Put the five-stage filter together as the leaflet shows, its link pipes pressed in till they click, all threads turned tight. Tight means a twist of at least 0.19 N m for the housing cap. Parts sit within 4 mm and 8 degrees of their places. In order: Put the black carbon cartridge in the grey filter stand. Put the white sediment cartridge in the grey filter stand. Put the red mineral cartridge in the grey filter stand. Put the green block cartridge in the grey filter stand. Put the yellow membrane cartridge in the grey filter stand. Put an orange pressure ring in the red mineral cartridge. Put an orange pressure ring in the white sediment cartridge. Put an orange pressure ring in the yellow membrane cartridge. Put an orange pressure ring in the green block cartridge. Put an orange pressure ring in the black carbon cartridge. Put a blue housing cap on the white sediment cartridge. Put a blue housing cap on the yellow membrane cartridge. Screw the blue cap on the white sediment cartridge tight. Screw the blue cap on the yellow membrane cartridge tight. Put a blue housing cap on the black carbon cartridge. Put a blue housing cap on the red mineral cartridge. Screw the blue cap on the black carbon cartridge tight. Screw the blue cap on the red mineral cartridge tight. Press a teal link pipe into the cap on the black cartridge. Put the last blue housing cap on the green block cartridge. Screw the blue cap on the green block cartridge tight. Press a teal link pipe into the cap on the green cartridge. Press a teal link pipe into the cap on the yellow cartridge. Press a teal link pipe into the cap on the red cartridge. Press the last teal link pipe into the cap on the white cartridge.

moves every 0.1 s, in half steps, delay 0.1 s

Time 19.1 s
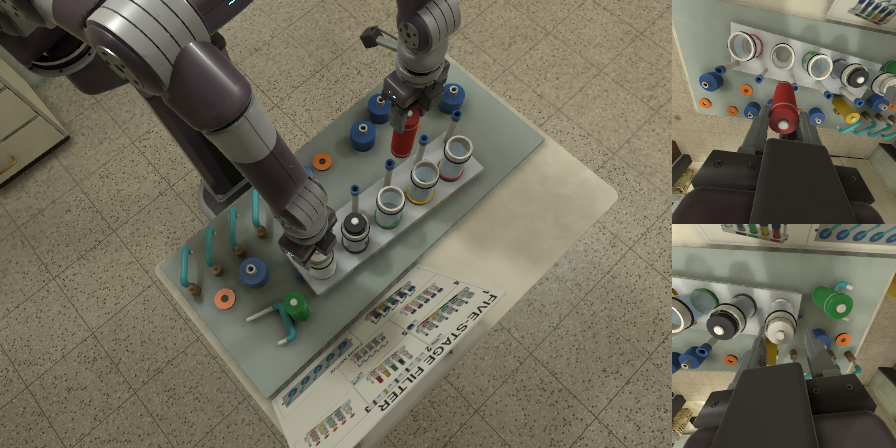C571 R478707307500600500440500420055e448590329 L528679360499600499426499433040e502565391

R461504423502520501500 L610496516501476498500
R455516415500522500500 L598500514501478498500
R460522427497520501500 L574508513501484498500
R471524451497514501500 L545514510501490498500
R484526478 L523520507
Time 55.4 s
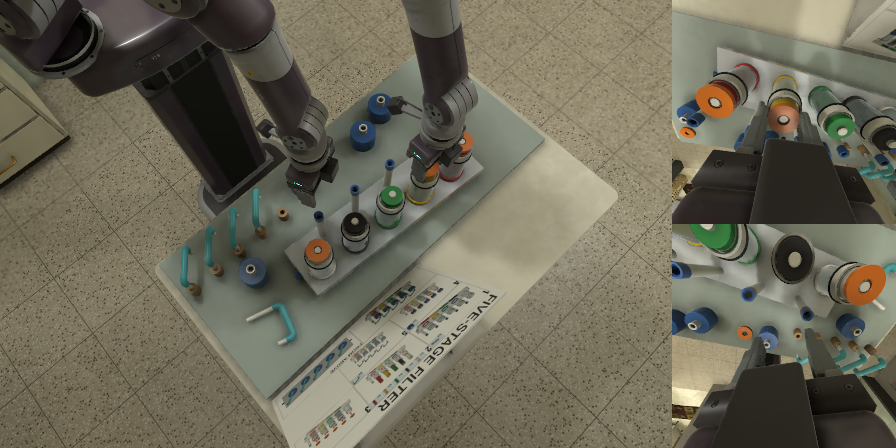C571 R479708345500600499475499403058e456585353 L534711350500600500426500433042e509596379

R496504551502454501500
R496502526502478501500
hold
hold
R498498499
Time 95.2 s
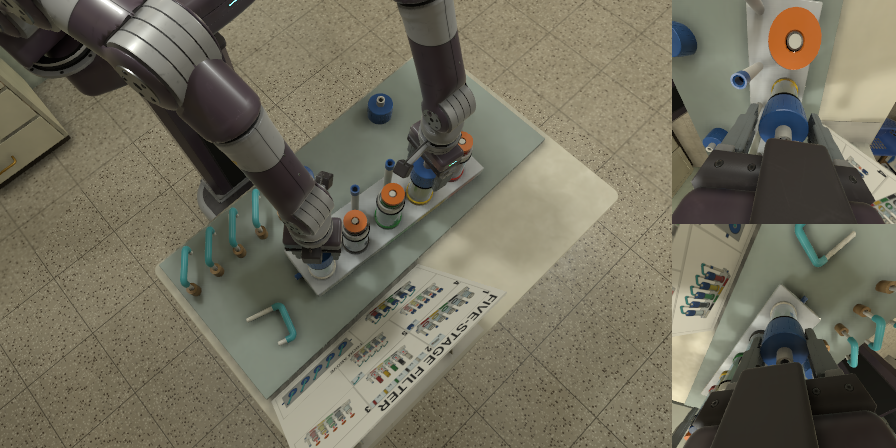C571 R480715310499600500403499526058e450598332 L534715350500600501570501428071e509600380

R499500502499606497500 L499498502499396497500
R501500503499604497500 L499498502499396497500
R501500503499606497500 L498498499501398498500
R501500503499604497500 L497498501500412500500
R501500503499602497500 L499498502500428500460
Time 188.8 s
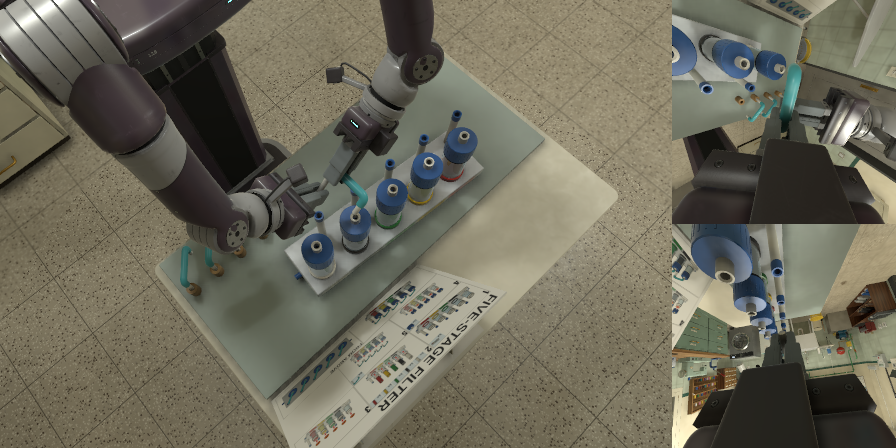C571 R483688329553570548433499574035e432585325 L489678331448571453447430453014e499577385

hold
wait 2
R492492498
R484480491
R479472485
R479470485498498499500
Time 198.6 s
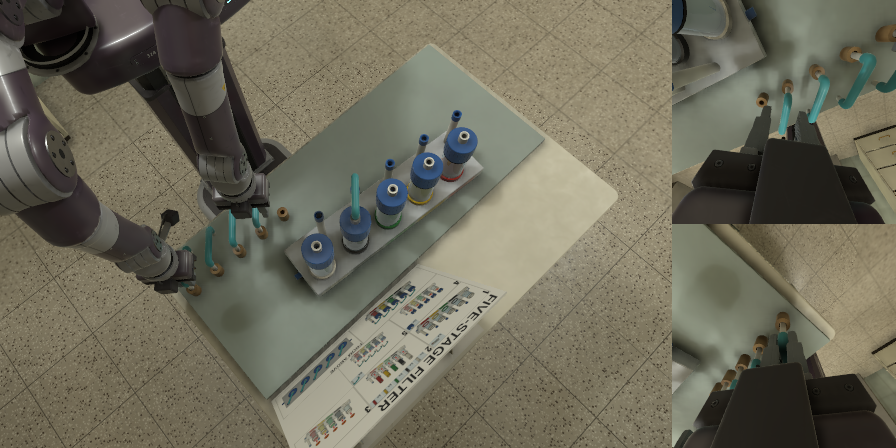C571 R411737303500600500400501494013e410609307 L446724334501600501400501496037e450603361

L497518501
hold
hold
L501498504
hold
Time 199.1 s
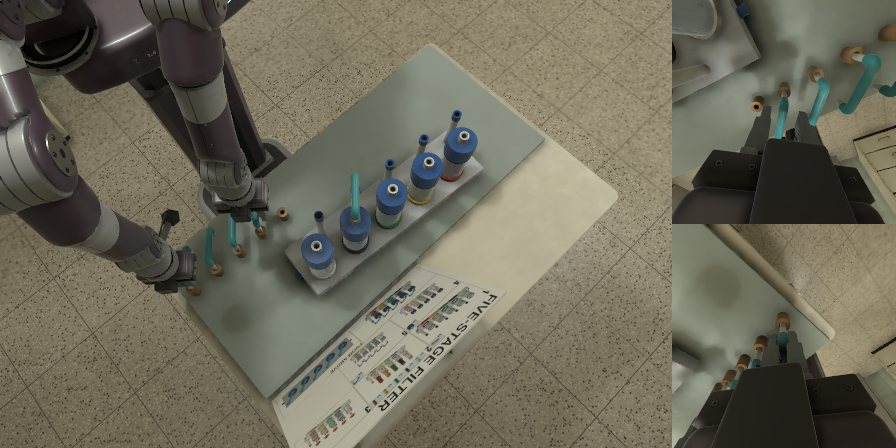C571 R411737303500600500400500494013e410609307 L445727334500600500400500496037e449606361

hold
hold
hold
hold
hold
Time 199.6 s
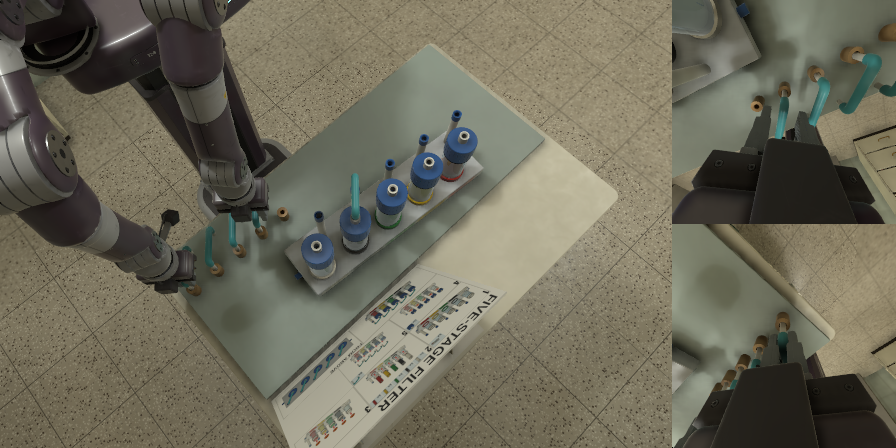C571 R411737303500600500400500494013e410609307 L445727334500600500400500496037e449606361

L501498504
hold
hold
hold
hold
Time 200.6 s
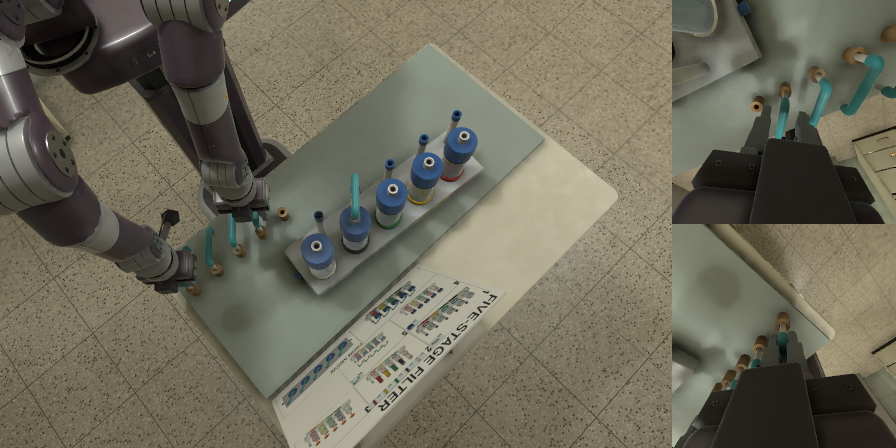C571 R411737303500600500400500494013e410609307 L446729334500600500400500494037e450608361

L499530502
L499528504
L499520504
hold
L501500503500498500464
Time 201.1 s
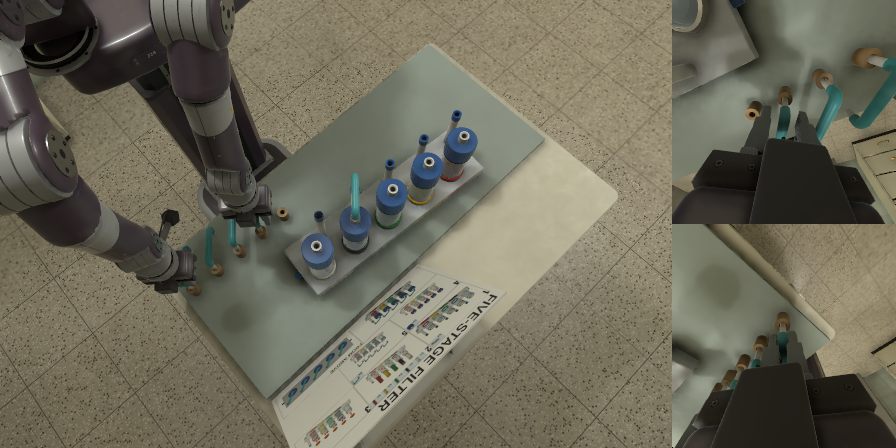C571 R411737303500600500400500494013e410609307 L445736334500600500400500494037e449614361

hold
hold
hold
L499496504
L499480504
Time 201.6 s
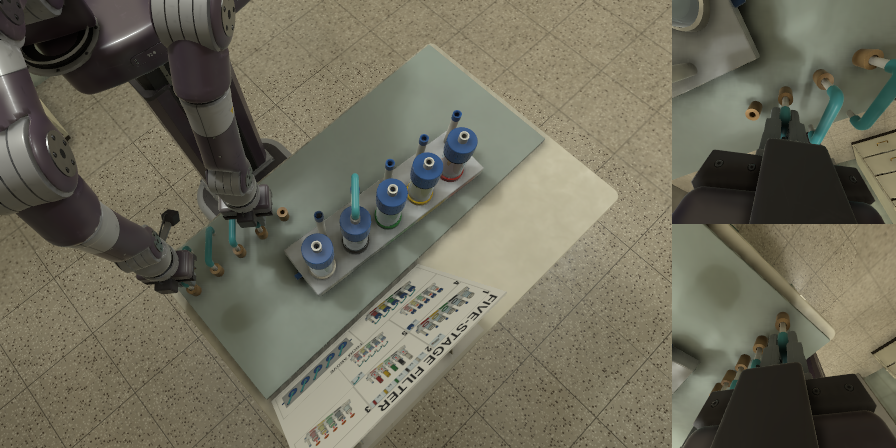C571 R411737303500600500400500494013e410609307 L446736334500600501400500493014e450614361

L499460504
L498446506
L500438506
L504432508500496500500
L512430508500488500500
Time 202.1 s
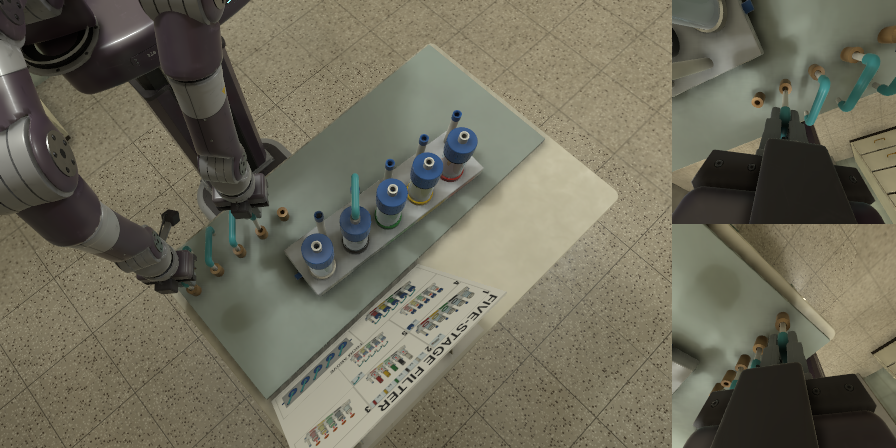C571 R411737303500600500400500494013e410609307 L446721335500600500400500492014e450600362

L531428514500468500500
L552430521500446500500
L575436530500424500500
L592442535500408500500
L604450541500402500500
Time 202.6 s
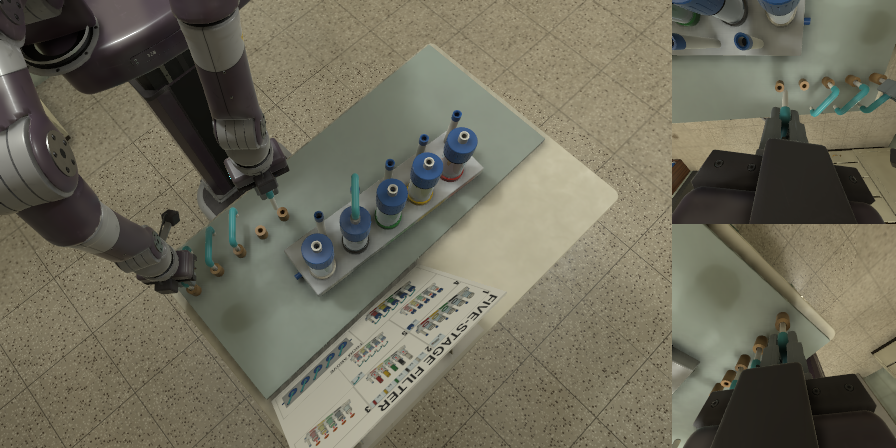C571 R411737303500600500400500494013e410609307 L462704340499600498420499440014e462582368

L610458543500400500500
L610466543500400500500
L610472543500398500500
L606476542500400500500
L601478540500400500500
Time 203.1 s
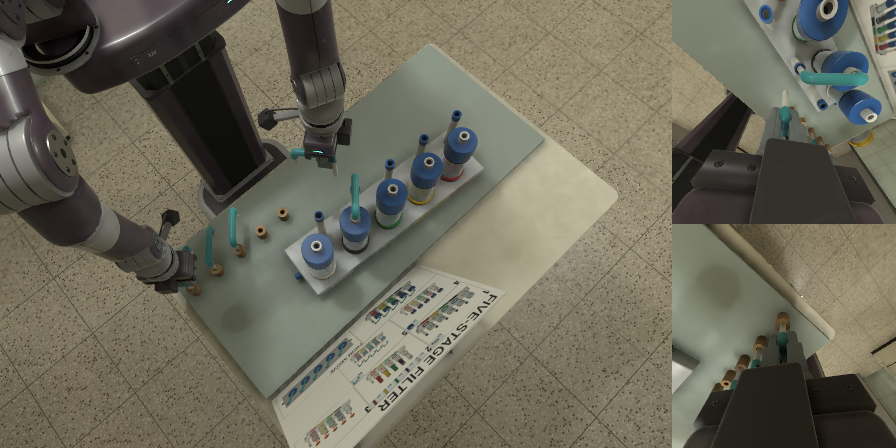C571 R411737303500600500400500494013e410609307 L491695351499600497501497400014e483573377

L599480539498398499500
L595484538498398499500
L595486538499398502500
L597490539499400502500
L595496538499402502500
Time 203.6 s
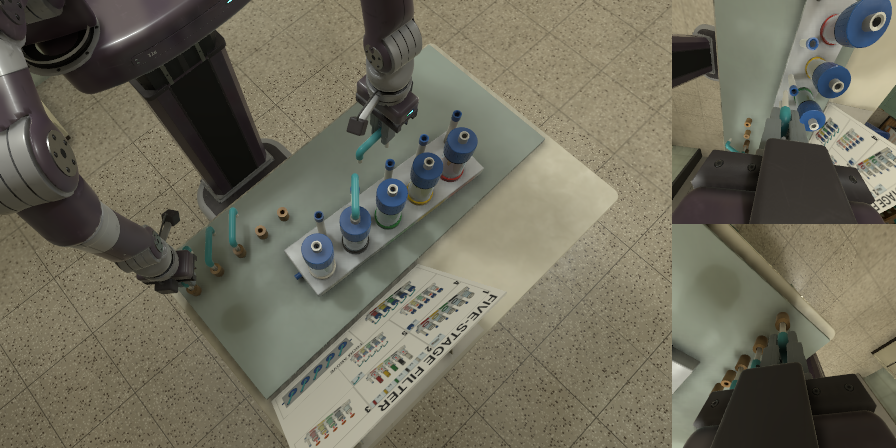C571 R411737303500600500400500494013e410609307 L517691360500600496582497443014e499571387

L589502536497406501500
L573510529497426501500
L550520522500450500500
L526528512500472500500
L509528505
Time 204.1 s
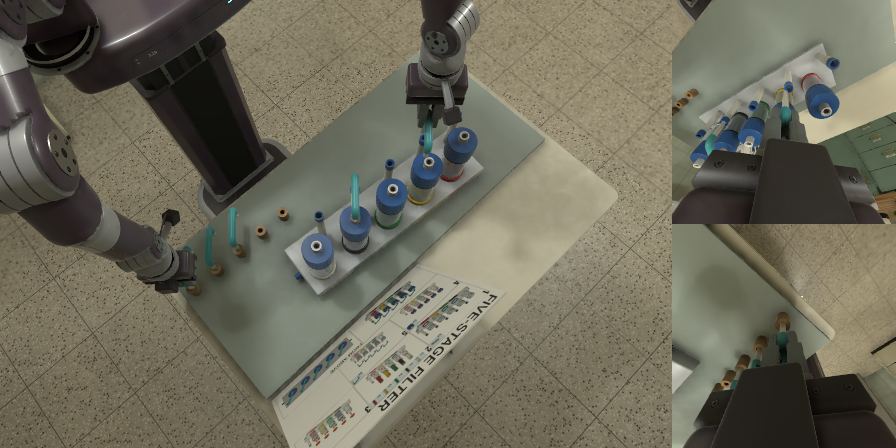C571 R411737303500600500400500494013e410609307 L534695366500600495600500498014e510576391

L501516503
hold
hold
hold
hold
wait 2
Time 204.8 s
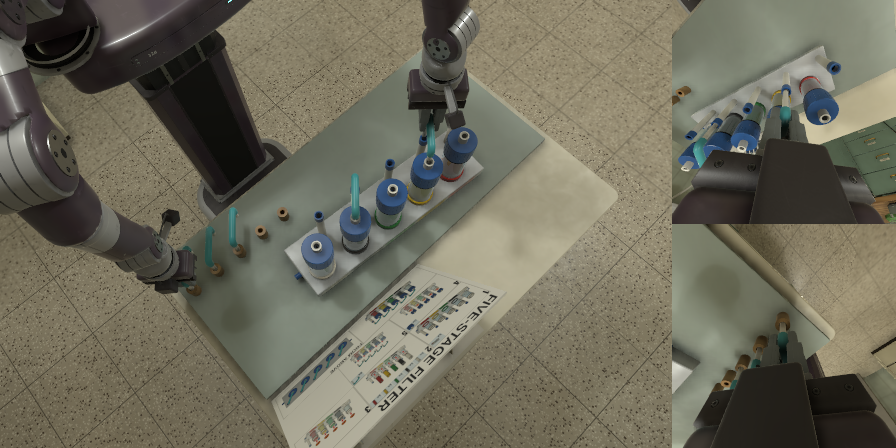C571 R411737303500600500400500494013e410609307 L534697366501600495600499499014e510578391

L502502501501500498500
L504504501503500499500
L502510501
L499516502
L499518502
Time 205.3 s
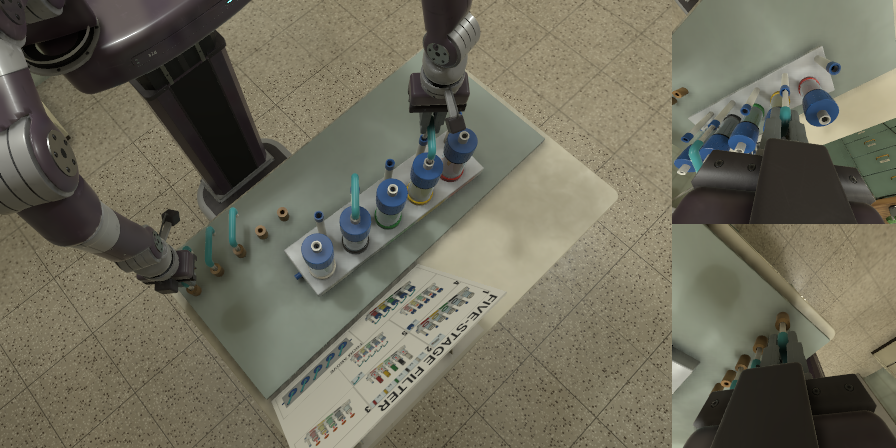C571 R411737303500600500400500494013e410609307 L535700365501600496600499499014e511581390

L499518504
L499520504
L499516504
L499516504
L499520504
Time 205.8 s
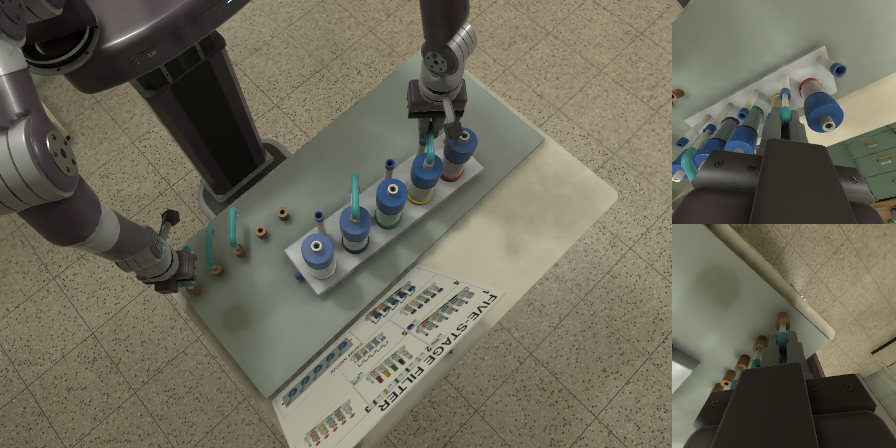C571 R411737303501600500400501494013e410609307 L535703365501600496600499499014e512584389

hold
hold
hold
L499510504
L499498504
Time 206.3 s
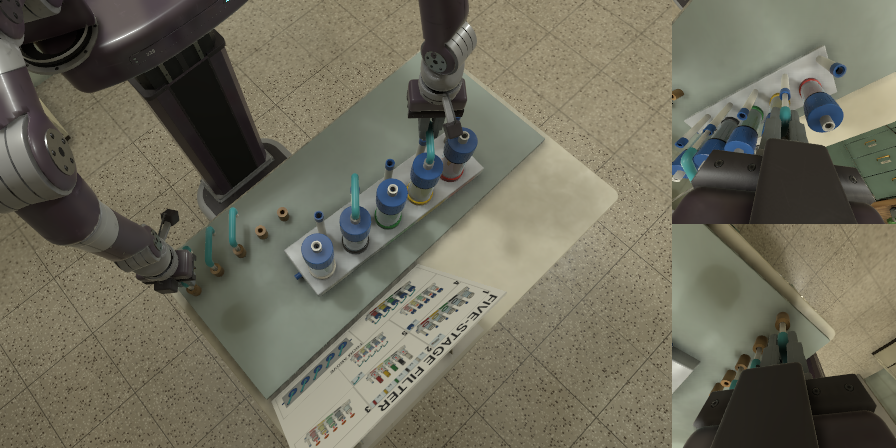C571 R411737303501600500400501494013e410609307 L535703365501600496600499499014e512584389

L499494504
hold
L499492504
hold
hold
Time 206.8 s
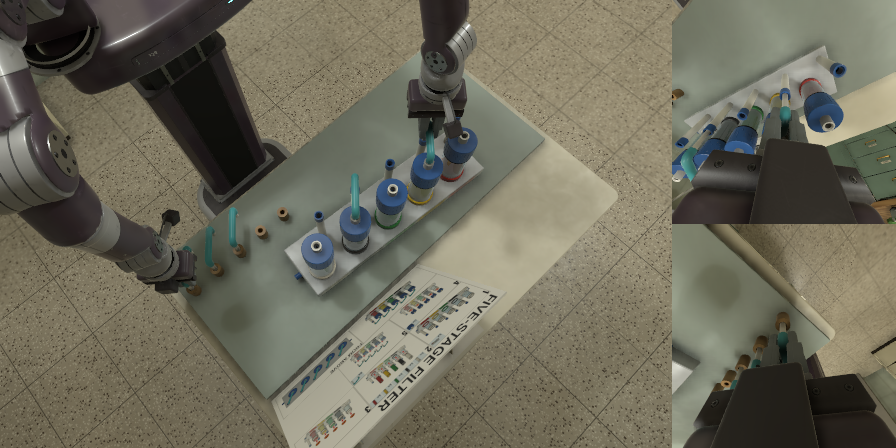C571 R411737303500600500400500494013e409609307 L535703365501600495600499499014e512583389

R499480504 L499496502
R498460506 L499500502502500501523
R498446506 L499502502
R498442506
R505446506500496500500 L499500502500500500500
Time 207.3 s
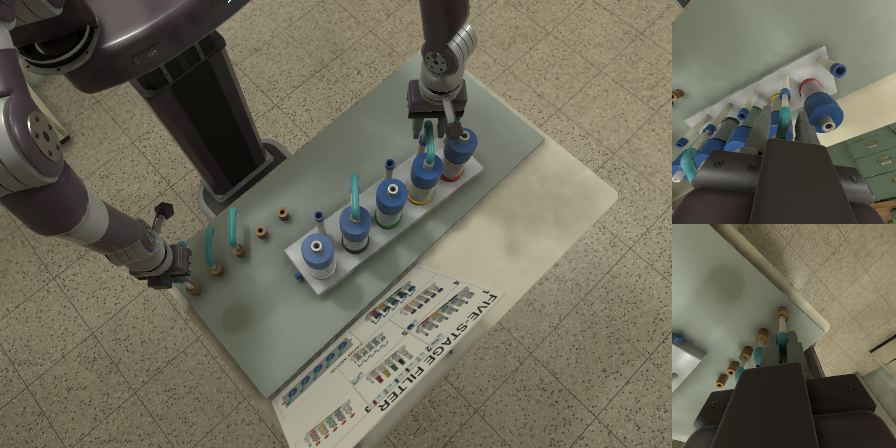C571 R410726304500600500400500494013e409599308 L535703365501600496600499499037e512584389

R516450509500492500500 L499496504
R541450521500480500500e541452517 L499482504e499498502
R567446534500468500500 L499464504
R587442542500458500500 L500452506500504500500
R596440547500452500500 L498452512500512500500
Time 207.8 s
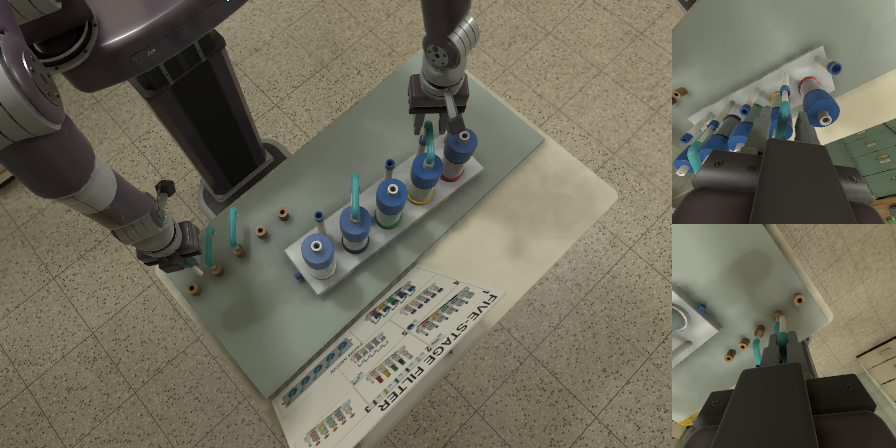C571 R424712310500600500404500471013e421585316 L535697366501600496600499497037e510578391

R601440551500450500500 L499462523501530498500
R603444553500450500500 L499478537503550499500
R605446554500452500500 L501496551503570499500
R605446554502454501500 L500512561503586499500
R607446553502450501500 L498524566503592499500
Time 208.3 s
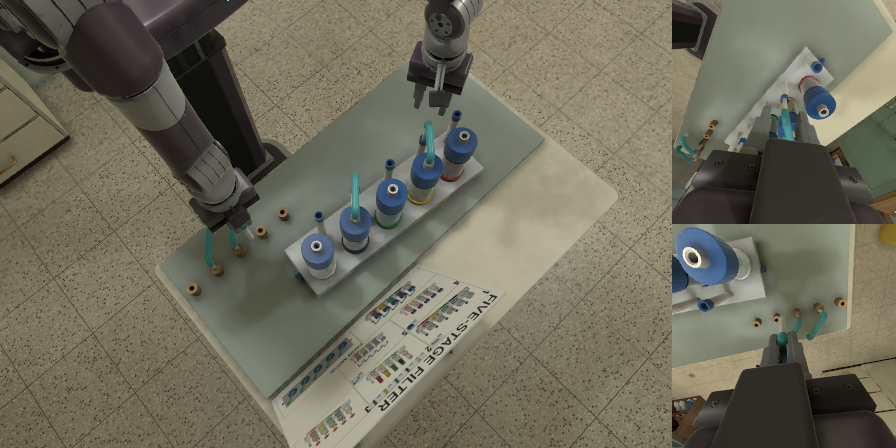C571 R452697323499600499426499432013e437572336 L535693376501600497585498447037e511573397

R606448550503444499500 L500530567503592499500
R596452547501428498500 L500534567504592499500
R589458543500412500500e512492527 L497536568504592499500e532524525
R582464538500404500500 L497538570503586499500
R578466537498402499500 L497540570503576499500
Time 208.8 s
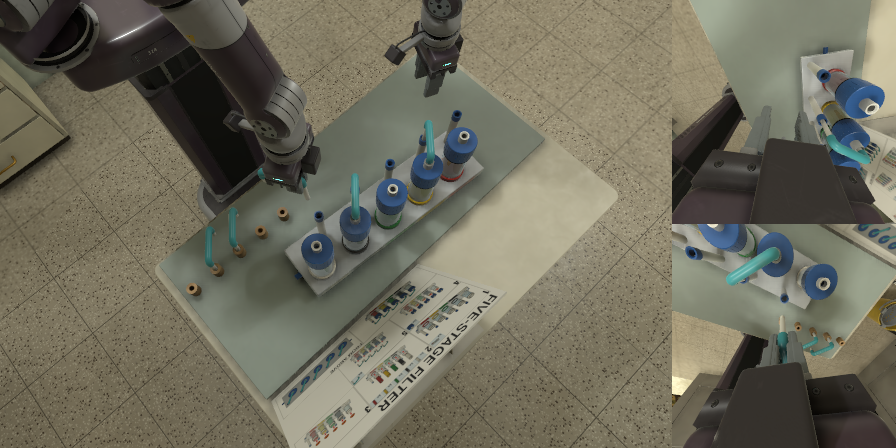C571 R478685335499600499489499401013e445568350 L536703395500600499516499401037e518579405

R578470537498400499500 L496532560503554499500
R580474540498400499500 L498520541502532501500
R578482539497402501500 L498510520500514500500
R577488537497402501500
R575500534497406501500 L496498501
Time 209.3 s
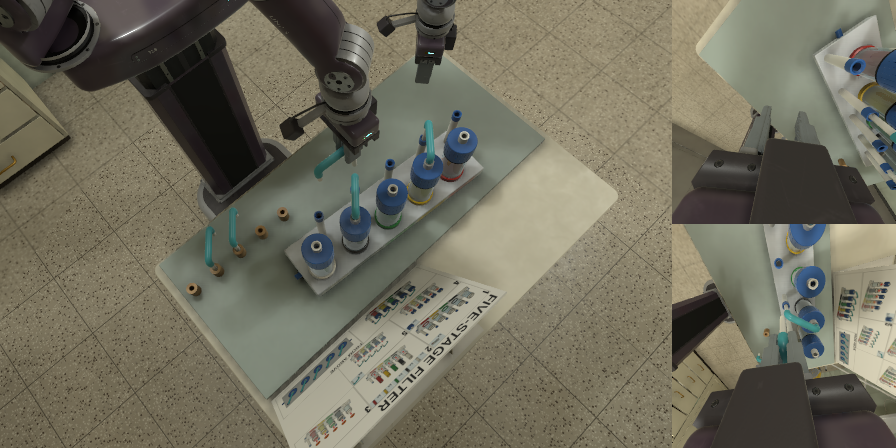C571 R500679345499600497574498433013e453572358 L536709405500600499487499401037e522583411

R575512534498410499500
R566530531498420499500
R550546526498438499500
R533562517500458500500
R518568510501476498500
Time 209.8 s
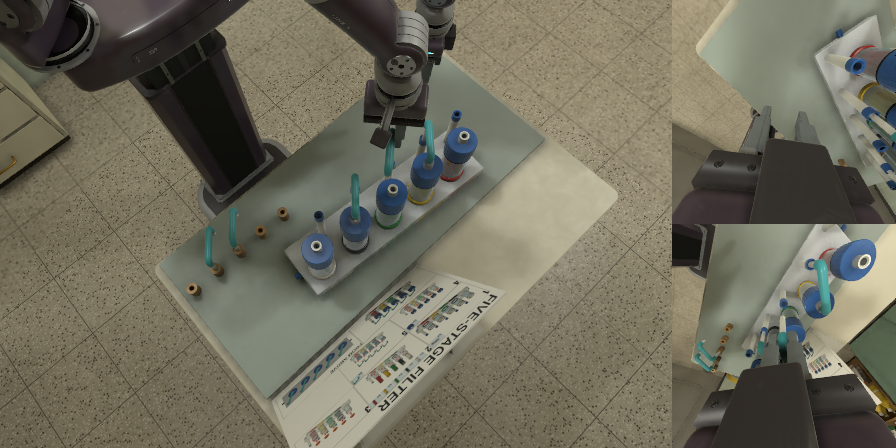C571 R516689353499600496600500493013e462588363 L536709405500600500488500401037e522583411

R505556504499488497500
R500538500
R496520499
hold
hold
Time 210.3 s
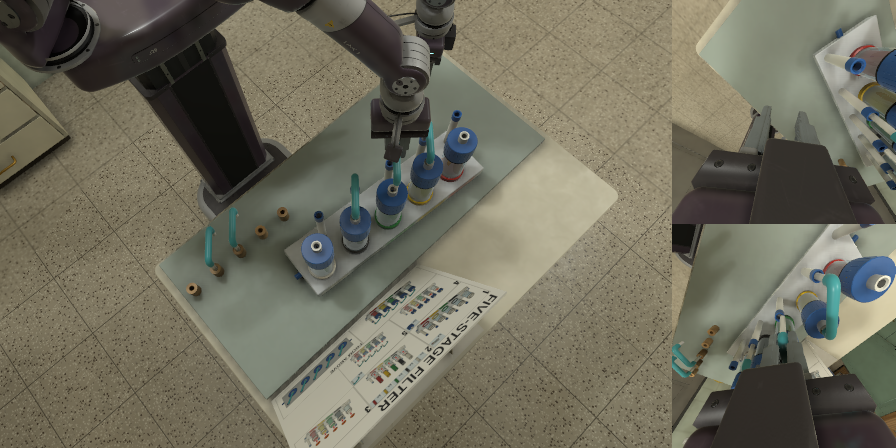C571 R517699353501600495600499498013e464595363 L536709405500600500488500401037e522583411

hold
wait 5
R494496500 L496498499
R491496501 L494498498
hold
L496496499
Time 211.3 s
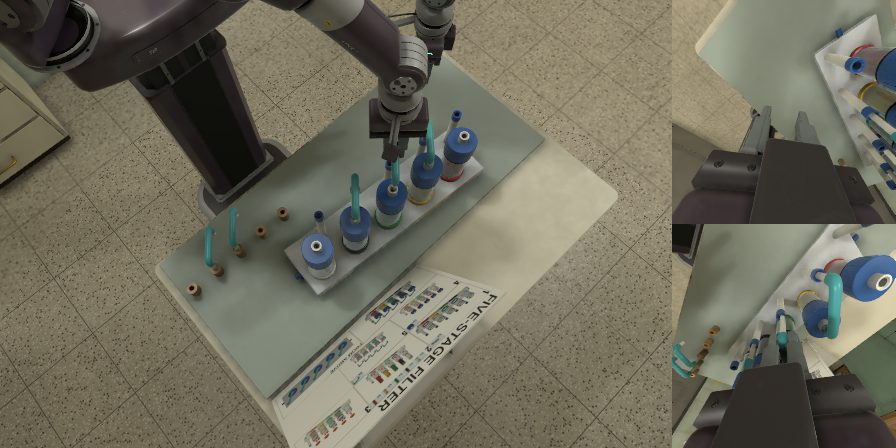C571 R517698353501600495600499498013e464595363 L535709404500600500488500401037e522583410

hold
hold
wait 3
R494500498499500502500
R492502498
R494510498499498502500
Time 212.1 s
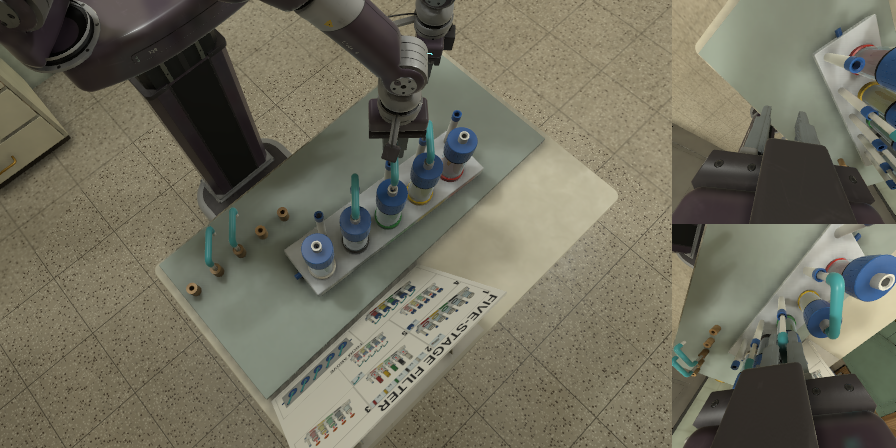C571 R516699353500600495600500498013e464595363 L535708404500600500488500401037e522583410

R496516499
R497518501500500500500
R497516501
R497516501
R496516499
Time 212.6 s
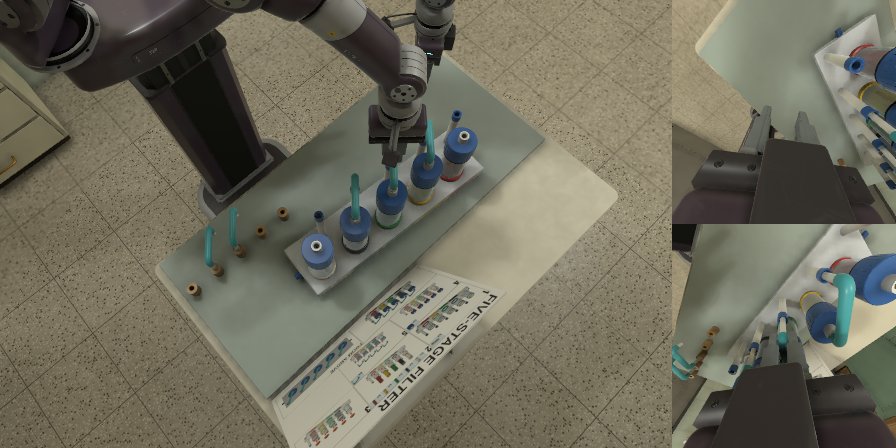C571 R516704353499600495600501499013e465600363 L535708404500600500488500401037e522583410

R496514499
R496520501
hold
hold
hold
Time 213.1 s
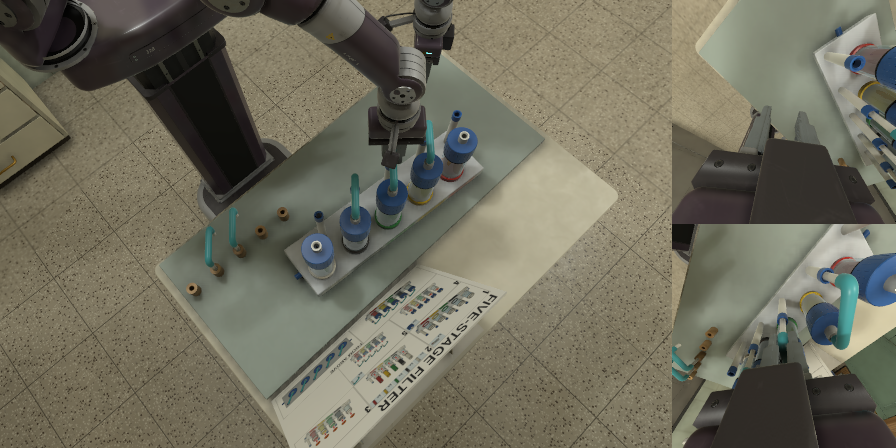C571 R516704353499600495600501499013e465601363 L535708404500600500488500401037e522583410

R496508501
R496498501
R496494501
R496492501
hold
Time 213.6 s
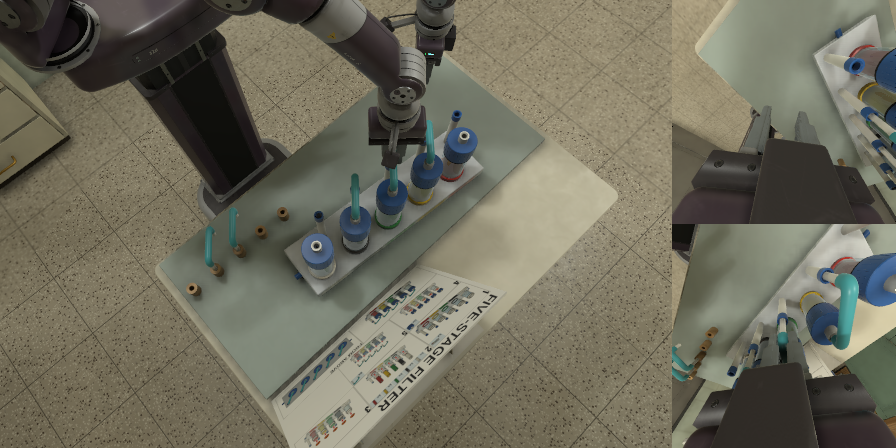C571 R516704353499600495600501499013e465600363 L536709404500600500488500401037e522583410

hold
R497496501
R497498501502500501523
hold
hold
R496500499500500500500
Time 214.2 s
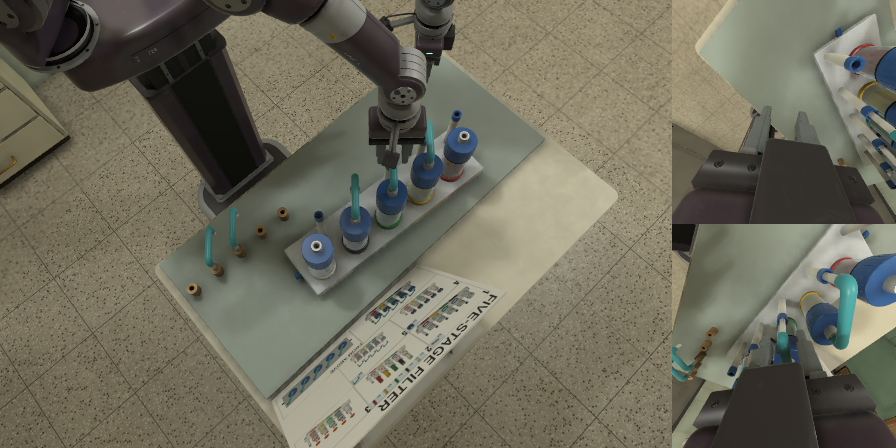C571 R516704353499600495600501499036e465600363 L535708404500600500488500401037e522583410

hold
hold
R496494501
R496478501
R496460501
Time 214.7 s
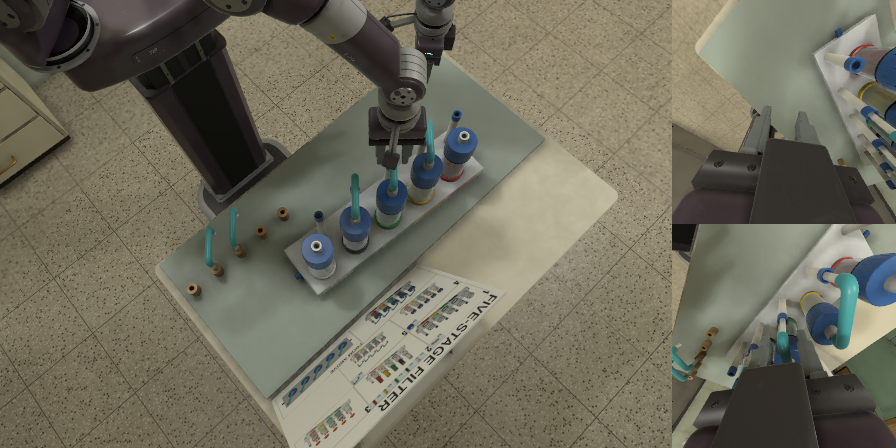C571 R516704353499600495600501499036e465598363 L535708404500600500488500401037e522583410

R492452500500506500500
R485450495500514500500
R469460486501530498500
R451476476501550498500
R430492468503574499500
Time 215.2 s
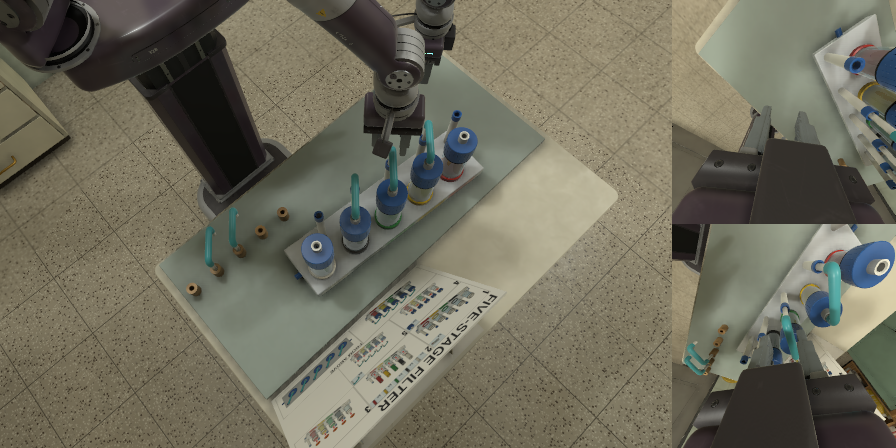C571 R512692351500600495598499482036e461586361 L535708404500600500488500401037e522583410

R416504461503590497500
R410508459501598496500
R410510459501600498500 L496498499
R412512460503600499500 L485500489500506500500
R414512460503600499500 L468502475500514500500
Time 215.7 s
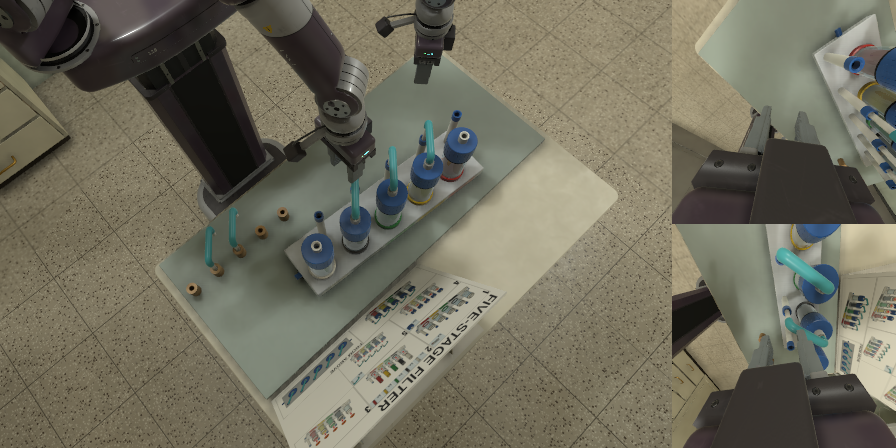C571 R490694340500600497549498413036e452578353 L535709404500600500487500401037e522583409

R414510460503598499500 L442504457500524500500
R414510460503598499500 L420506439500532500500
R415510458501598498500 L407510429500540500500
R415510458501596498500 L404510424500546500500
R406512458502594501500 L404510424500548500500
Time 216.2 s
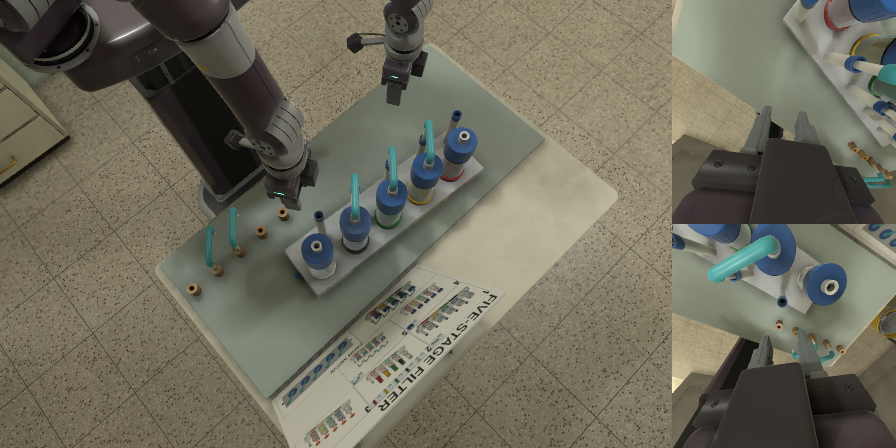C571 R467697329500600499459499409036e443575342 L516711389500600500460500409037e509585391

R399514454502590501500 L404508424500548500500
R392514449500576500500 L405508422500548500500
R387514446500562500500 L407510423500548500500
R383516445499556502500e461504465 L405510422499546502500e412512433
R383516445499554502500e422514440 L404510419499544502500e409514450
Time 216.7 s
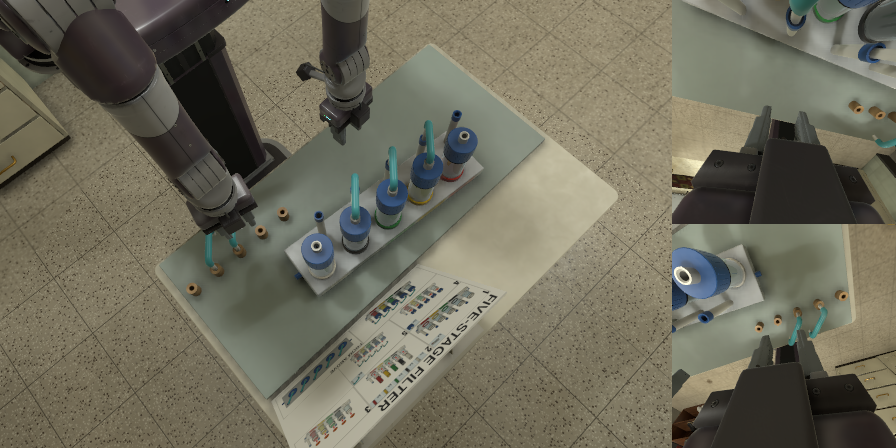C571 R439701316501600500408501460036e427576326 L490714368500600501424501435037e485588371

R383516445500552500500e412514445 L406510418497542501500e405516468
R386514443500554500500 L408510421498540499500
R385512445500554500500 L408508421498536499500
R385512445500552500500 L405510422498534499500
R389512446499550502500 L404514424499532502500
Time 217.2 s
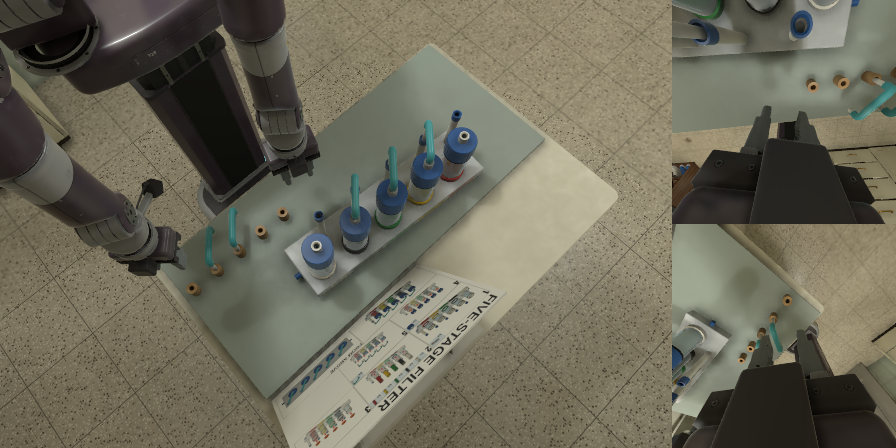C571 R408706301501600501401500511036e402580313 L464717347501600500406501467037e461594364

R399512454499548502500 L406514424499528502500
R425510466499538502500 L408516425499524502500
R451504476499528502500 L411518430499522502500
R476500490499514502500 L429518444497518501500
L449516461497512503500
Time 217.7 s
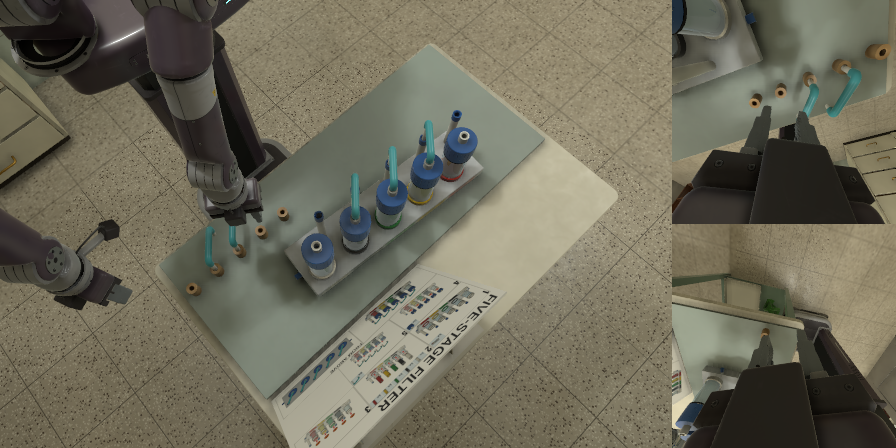C571 R387709291501600501411500545036e388583309 L439722327501600501400501490037e445606361

R501498503497500501500 L473520479497506503500
R501498503 L492522493
L500514500
L499504502500500500500
L499498502
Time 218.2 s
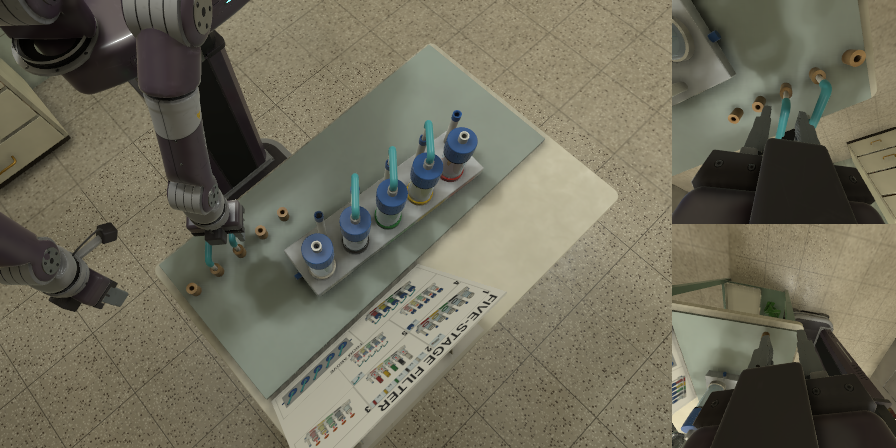C571 R387709291500600500411500546036e388583309 L434727323500600500400500494037e443612361

hold
hold
hold
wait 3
R503498503 L503498505
R505498506
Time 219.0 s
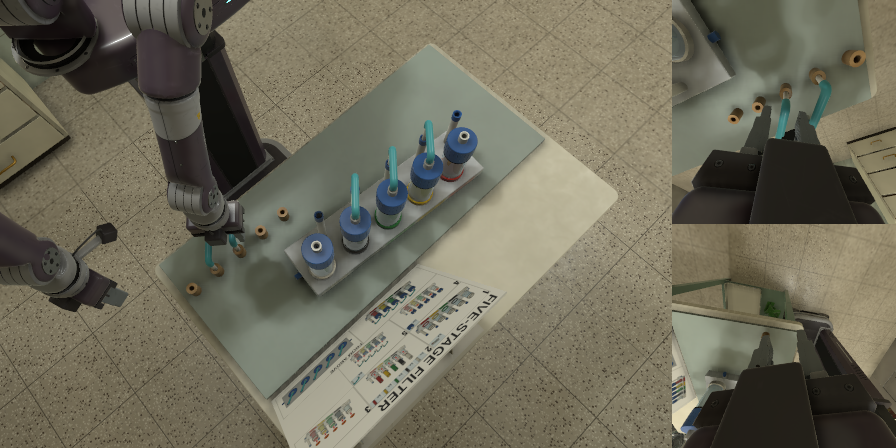C571 R387709291500600500411500546036e388583309 L434727323500600500400500495037e443612361

hold
hold
hold
hold
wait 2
L499508504
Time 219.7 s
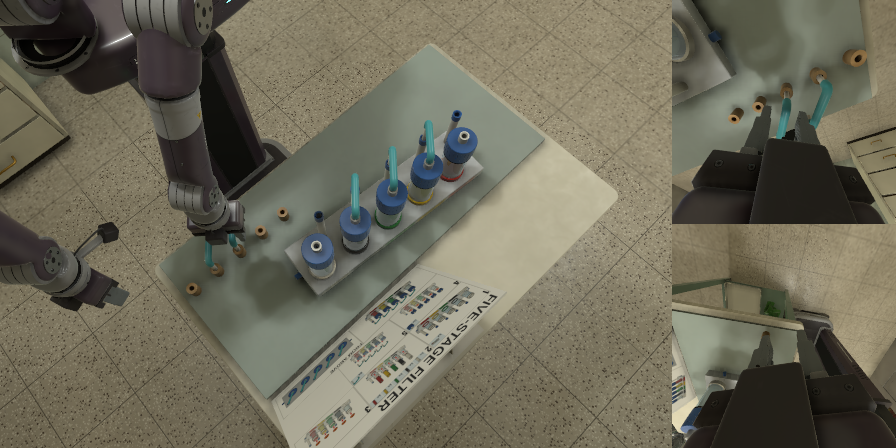C571 R387709292500600500411500546036e388583309 L434727323500600500400500495037e443612361

L494520505500498500500
L494528506
L496530505497498501500
L499528504
L501520504
